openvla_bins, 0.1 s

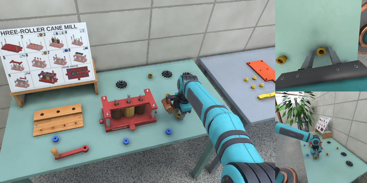R 223 123 1066, -3 69 72, 26 70 -66, 47. Camera 869, 4 -69 -72

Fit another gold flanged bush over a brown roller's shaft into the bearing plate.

127 128 128 127 128 128 15
